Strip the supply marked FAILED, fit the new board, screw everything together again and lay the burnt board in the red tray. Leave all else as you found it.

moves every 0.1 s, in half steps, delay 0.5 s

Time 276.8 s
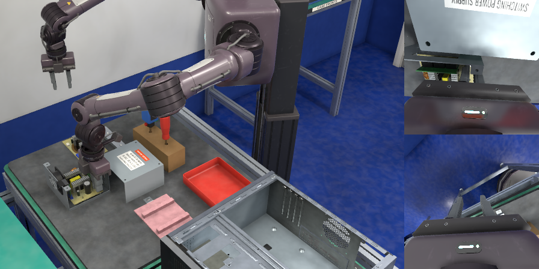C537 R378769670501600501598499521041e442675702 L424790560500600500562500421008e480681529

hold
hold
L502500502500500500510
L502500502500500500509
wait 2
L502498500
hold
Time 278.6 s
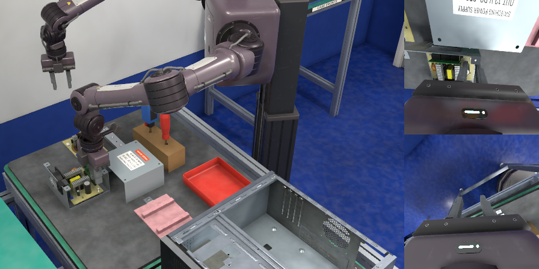C537 R378769670501600501598499521041e442675702 L424776561500600500562500421017e483676526

L508512610500512500500
L508516610500512500500
L508522608500512500500
L508528606502512500500
L508534606502510500500
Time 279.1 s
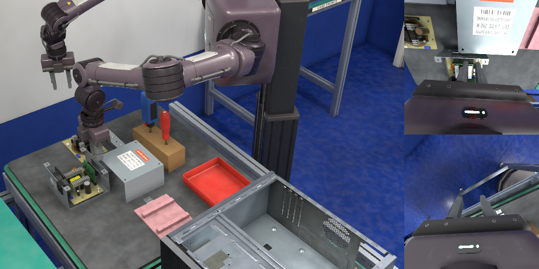C537 R378769670501600501598499521041e442675702 L425768577500600499556500417017e477671533

L508536604500510500500e459522587
L507540598500512502500
L507544588500510502500
L507544566500506500500
L505536538502504500500
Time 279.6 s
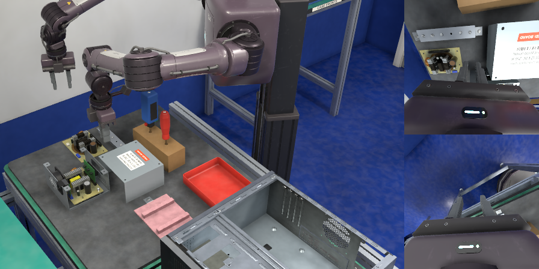C537 R378769670501600501598499521041e442675702 L426775607500600500547500412017e464676551

L504522516
L502508502
hold
hold
L502498500
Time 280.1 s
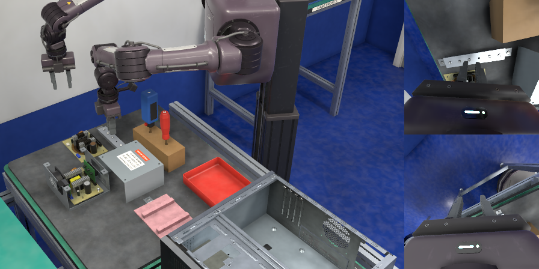C537 R378769670501600501598499521041e442674702 L427786628500600500540499408017e458684569

hold
hold
hold
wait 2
L502500496
hold
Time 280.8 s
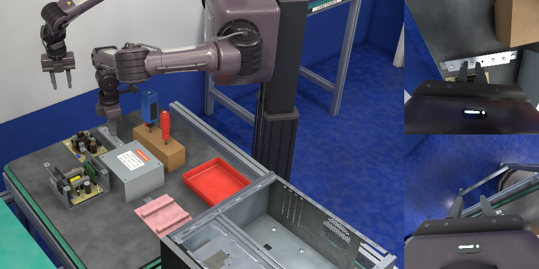C537 R378769670501600501598499521041e441674702 L427788628500600500540500408017e458685570

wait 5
L502508498
L502518496500502500500
L504520498
L504516500
hold
L502500498500500502483
hold
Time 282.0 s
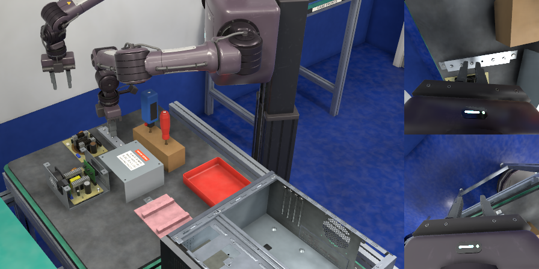C537 R378769670501600501598499521041e442674702 L427789628500600500540500408017e458686570

hold
hold
hold
hold
hold
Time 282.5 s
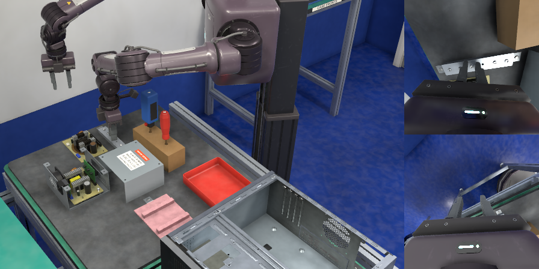C537 R378769670501600501598499521041e441674702 L427792628500600500539500408017e458687570

L502484498
L500468496500496500500
L494456486500486500500
L486448472500472500500
L473442452500452500500
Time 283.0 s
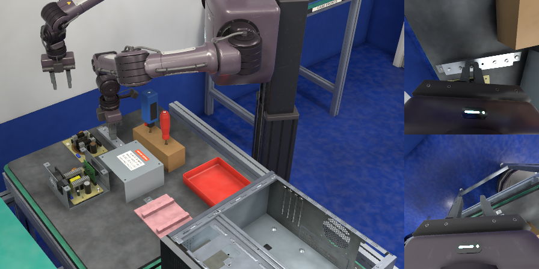C537 R378769670501600501598499521041e442674702 L427792628499600500539500408008e458687570

Re498504488 L461444435500434498500e511468464
L455450427500426498500e511466466
L455456425500426500500e510468474
L457460425500426500500e510470478
L457464425500424500500e508484482
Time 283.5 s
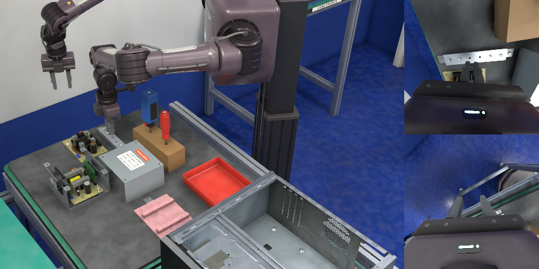C537 R378769670501600501598499521041e441674702 L424782624499600500553500415008e459682564

L457470427500424500500e506492486
L457476427498426500500e504490494
L457480427498426502500e500498500
L457486427500426502500
L461498433500432500500
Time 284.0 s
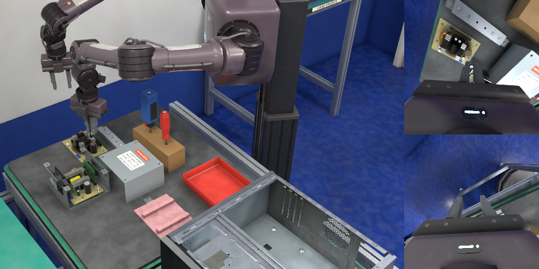C537 R378769670501600501598499521041e442674702 L412769603500600500595500470008e463673555

L467512443500442500500
L481520464500462500500
L492524482500480502500
L498514494
hold
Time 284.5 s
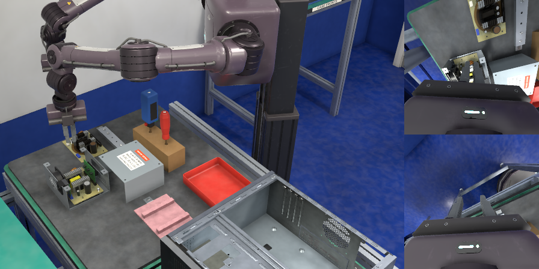C537 R378769670501600501598499521041e442674702 L399764583500600500592500540008e464674552

L504498500
hold
hold
hold
hold
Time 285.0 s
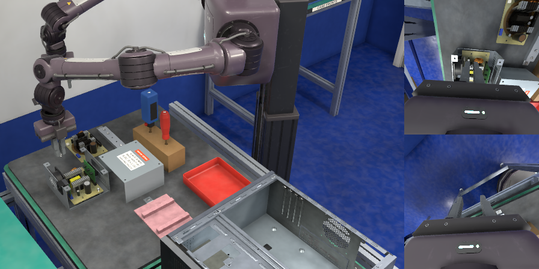C537 R378769670501600501598499521041e442674702 L395769576500600500579500561008e463678553

hold
hold
L504498502
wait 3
L504522502
L504546502
L502564500
L502570502
L504558502500500500500
L504536500
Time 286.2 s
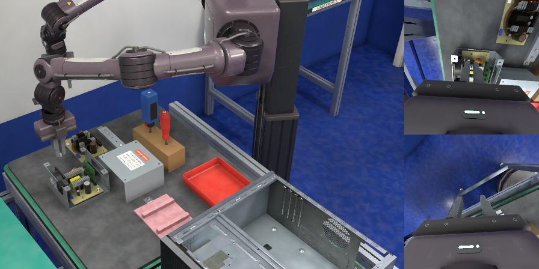C537 R378769670501600501598499521041e442674702 L395769576499600500579501561008e463679553

L504516500
hold
hold
L504498500
hold
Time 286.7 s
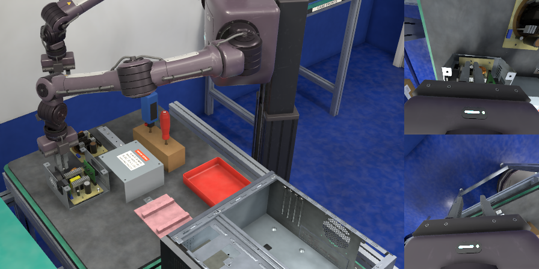C537 R378769670501600501598499521041e442674702 L395786577500600500579500561008e461688557

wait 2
L504506498
L504514496500498500500
L504514498
L504508500
L504504500
L504504500
hold
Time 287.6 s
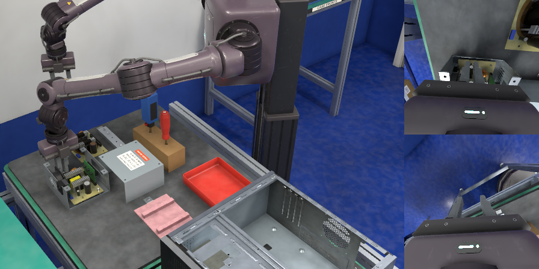C537 R378769670501600501598499521041e442674702 L395788577500600500579500561008e461690558

hold
hold
hold
hold
L504500500500500500510
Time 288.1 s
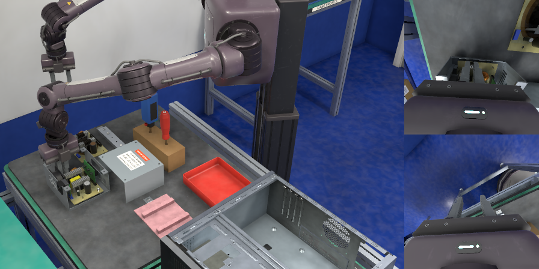C537 R378769670501600501598499521041e442674702 L395791576500600500579500562008e461691558

L504500500500500500509
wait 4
L504488500
L504472500
L504452500e496470500
L504434500
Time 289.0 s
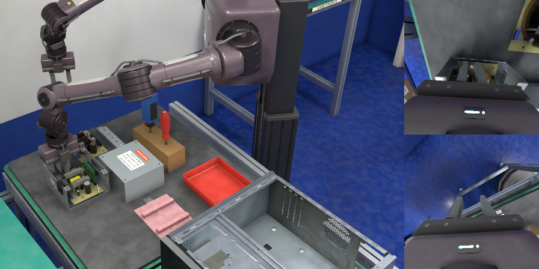C537 R378769670501600501598499521041e442674702 L394791576500600500579500562017e461691559

L506426500
L508430502
L520438508
L538444523e510462482
L558446533500498500540e516450476
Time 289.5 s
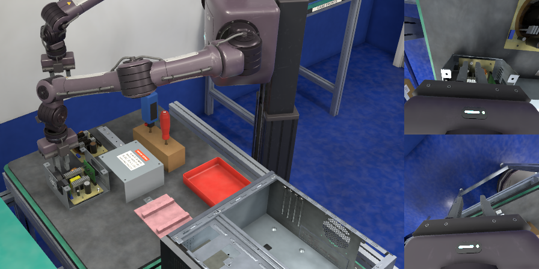C537 R378769670501600501598499521041e442674702 L394782576500600500579500562017e462684556

L571442541500498500540e520444476
L577440545500498498540e522442482
L579440547500498498540e520444490
L579442547500498498540e522442494
L579444547500498500534e522448498
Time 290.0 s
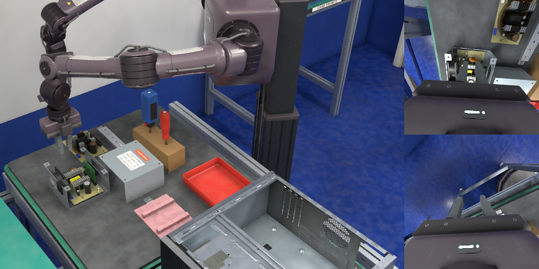C537 R378769670501600501598499521041e442674702 L402765581499600500578500562017e466672549

L579446547500498500500e522448502
L581446549500498498500e520454504
L581446551500498498500e520454510
L583450551500498498500e520456512
L585454551500498498500e516464512
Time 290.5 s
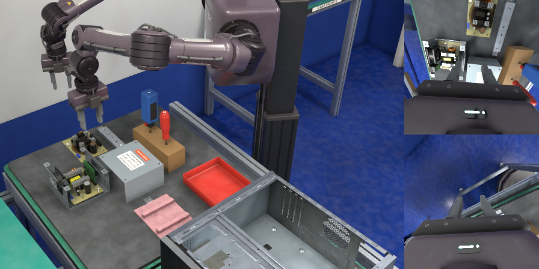C537 R378769670501600501598499521041e442674702 L422749594499600500577501564057e473656544

L585460553e508476512
L579472549502498500500e502486514
L569490543e494496514
L550508531500498498500e488502516
L528520516
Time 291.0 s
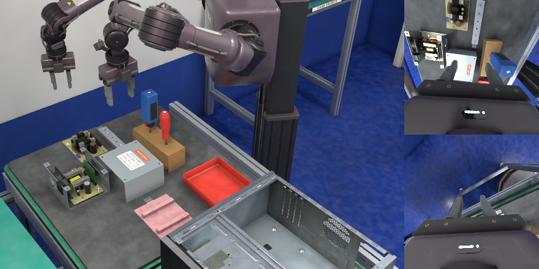C537 R378769670501600501598499521041e442674701 L445735608500600499576501565066e480644546

L514518508
hold
L504502500
hold
hold
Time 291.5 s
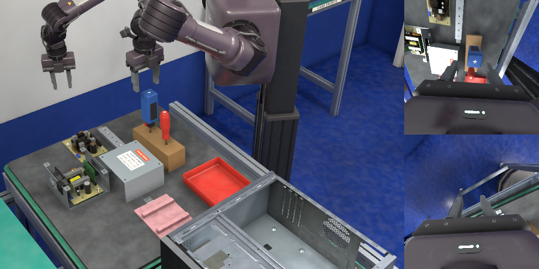C537 R378769670501600501598499521041e442674701 L460734618500600499574501567066e478642549

hold
hold
hold
L500498498
hold
hold
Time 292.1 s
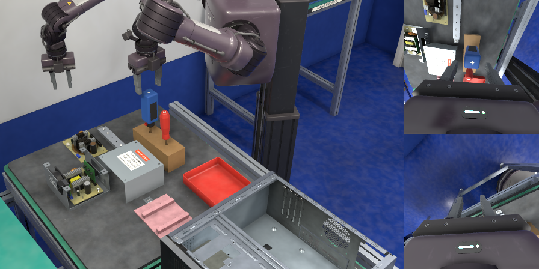C537 R378769670501600501598499521041e442674701 L460735618500600500575500567066e478643550

L502500500
hold
L502502500
L504518500
L506538500
L504552500498500502500
L504558500
L504556502e478524516
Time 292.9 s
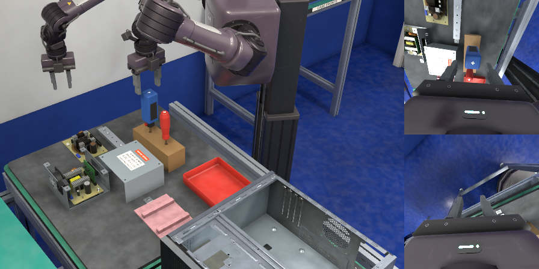C537 R378769670501600501598499521041e442674701 L460735618500600500575500567066e478643549

L504550500
L502544498
L502536498
L502520500
L502506500500500500460
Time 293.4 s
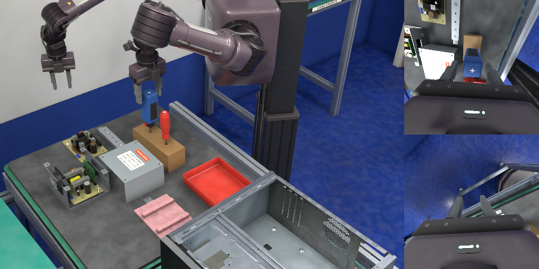C537 R378769670501600501598499521041e442674701 L461748618500600499575501567066e472649553

L504500500500500500460
L504498500500500500460
hold
L502498498500500500460
L502498498500500500460
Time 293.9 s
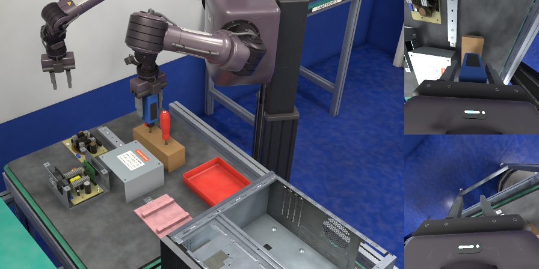C537 R378769670501600501598499521041e442674701 L460757618500600499575501567066e469653554

L502498500500500500490
L502498500500500500490
R508498500 L502498500500500502490
R522492494492506504500
R542486487482512508460
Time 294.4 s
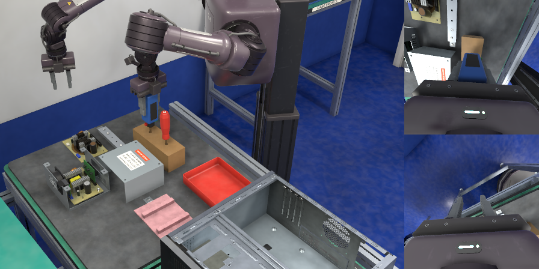C537 R378769670501600501598499521041e442674701 L460757618500600499575501567042e469653554

R566480479470518510500e534516629
R580474471462522511500e552534645
R586470471456524513500e568530633
R591470465454524511500 L502494500500500500500
R595470463452524507500 L502476498
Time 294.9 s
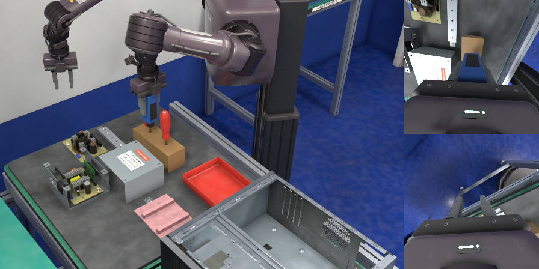C537 R382768668498600494599503517041e443673712 L460757618500600499575501567042e469653554

R597470463452522505500 L502452500
R597468465450520505500 L502436500
R597468467450520503500 L502430500e528464488
R593470467450518501500 L498438500500498502500e524468492
R588472469452514499500 L488452500500494500500e516478496
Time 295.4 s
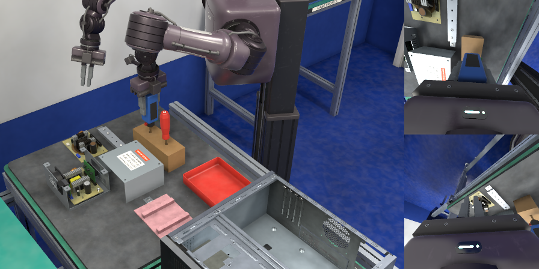C537 R406760661483589458598515490000e463681747 L460755618500600498575501567042e469652554

R572476475460512499500 L462470501502484500500
R552480479470508500500 L434478503502476500500
R526488474482504500500 L414484505502468500500
R503494466492500500500 L402486505500462500500
R487498448 L404490505500462500500e479504538
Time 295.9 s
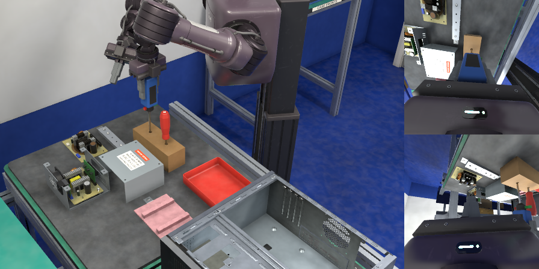C537 R431752653470562427594506467000e489687765 L459739619499600498573502568042e475644552

R477500438500500500500 L414494505502468502500e481504538
R479498442 L440498503502476502500
R487496456 L464500501500484502500
R496496476 L486500500500492502500
hold
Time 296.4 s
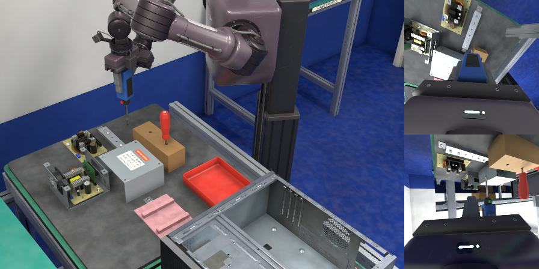C537 R436749644468550420593500463000e489689764 L436736620501600499549500587042e471645558

hold
hold
hold
hold
hold
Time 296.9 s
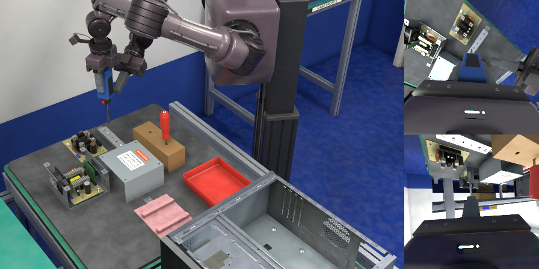C537 R432749634467550420593500463000e478691759 L426736620500600500537500593042e469647562

hold
hold
hold
R500500498
R500500500 L504496496
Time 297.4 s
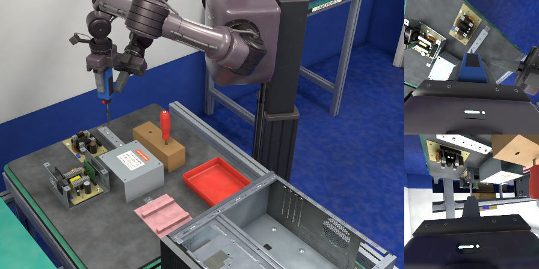C537 R432749634467550420593500463000e478691759 L426736620500600500537500593042e469647562

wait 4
R496498484e476496486
R490498470
R489498466
R492498470
R494498476
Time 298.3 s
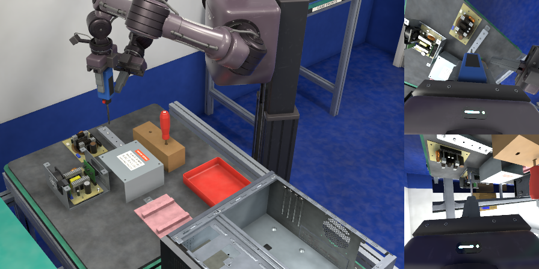C537 R432749635467550420593500463000e478691759 L426736620500600500537500593042e469647562

R496498480 L504496500
hold
hold
R506498510
R512498520
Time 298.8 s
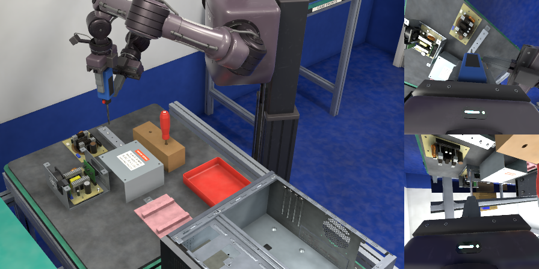C537 R429749628468550420593500463000e470692753 L426736620500600500537500593042e469647562

R514500524
R514498522
R510498512
hold
hold
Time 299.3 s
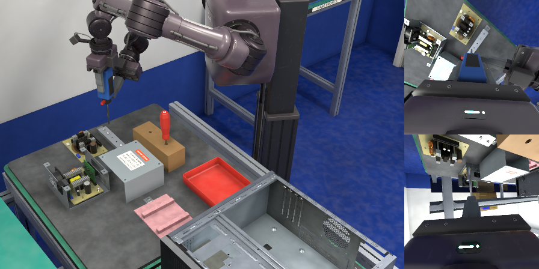C537 R429749628467550420593500462000e471692754 L426736620500600500537500593042e469647562

hold
hold
hold
R510498516 L502492478
R517500534502500500500 L501488454
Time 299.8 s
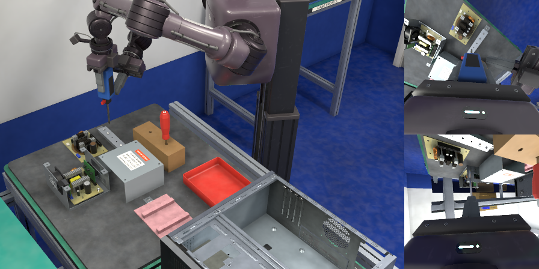C537 R431749632467550420593500463000e475691757 L426736620500600500537500593042e469647562

R526504530510496502500 L501484430e527482460
R532508520522490506500 L501484412e537472457
R542518515536482511500 L497486402e537482453
R552528515548476513500 L498488400e535494451
R560534515554470513500 L498490400e533500452
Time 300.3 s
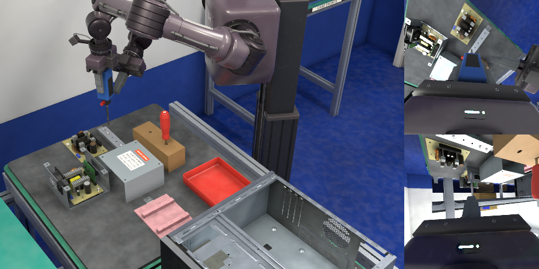C537 R432749636467551420593500463000e479690759 L426735616500600500538500593042e471647558

R564536519556464511500 L498492400e533500456
R566536521558460509500 L498494400e531502460
R566536523556458505500 L499494402e529506464
R566536523554456501500e407468403 L499498410e524508470
R566536523554454497500 L499502422e514514474
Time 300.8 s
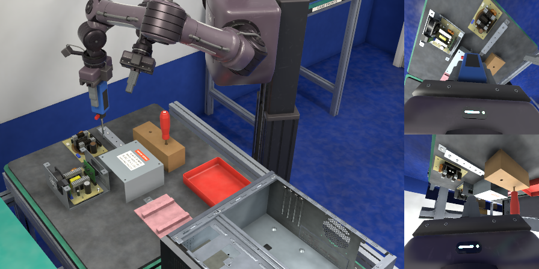C537 R444755641475573437597520484000e475687757 L425732590500600500537500593042e482643544

R564536523550454493500 L499506446e504516482
R560534521544458491500e442482385 L500510468
R548528521534466491500e462474399 L502506488498500500500
R534520517524476492500e477484428
R518510510512488496500e491496462 L504494504
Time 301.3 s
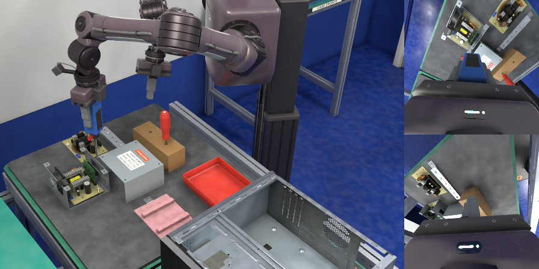C537 R461765647490596473592520535000e453680735 L424732565500600500537500593042e490645533

R508504504
hold
hold
hold
hold
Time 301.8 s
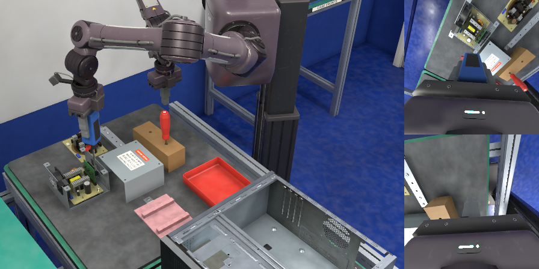C537 R472772651500600500579500562000e443676713 L424734560500600499537500593042e491646532

hold
L502496504
R502500504 L502496506
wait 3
L502518502
L500540504
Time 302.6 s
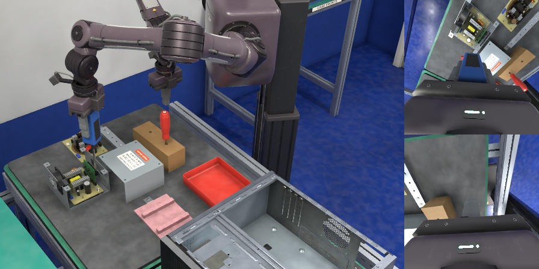C537 R472772651500600500579500561000e444676713 L424734560500600499537500593042e491646532

L500552504
L500550502e482518500
L504538500e484518500
L504524502e488518498
hold
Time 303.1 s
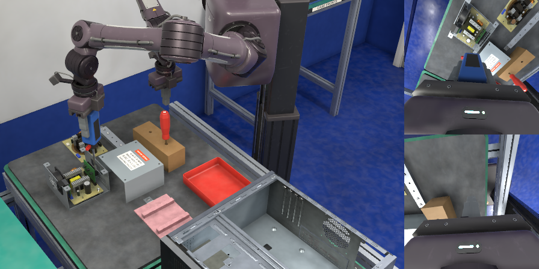C537 R472772652500600500579500561000e444676713 L424737561500600499538501593042e489649532

L502498502
hold
hold
hold
hold
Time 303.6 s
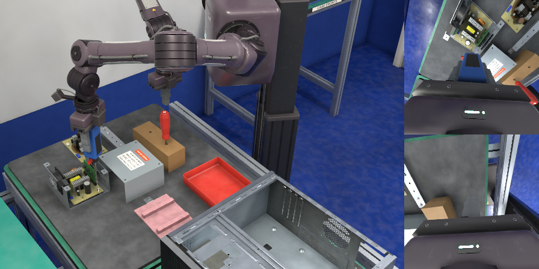C537 R472772652500600500579500561000e443675713 L424749561500600499537500593042e487653530

L504496502
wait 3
L502508500
L504520498e492522496
L504524498502500500500e492528494
L502518502e492522496
L502514502
L504514504
